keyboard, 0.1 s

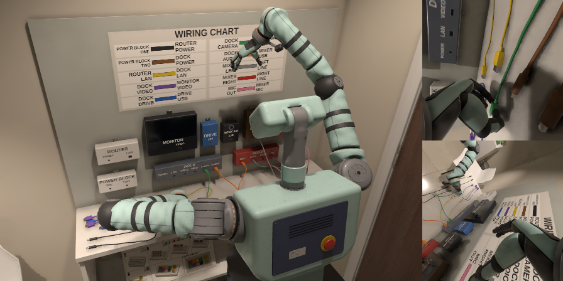R 138 316 1160, 12 85 52, -98 19 -7, 81, tips 13 -10 103, 18 89 104, 3 90 105. L -224 919 977, -50 85 -16, 29 0 -96, 6, tips 15 -26 90, 15 -53 91, 6 -37 63. Base. Camera 921, 0 48 88, 100 -1 0

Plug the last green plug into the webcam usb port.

L> x6
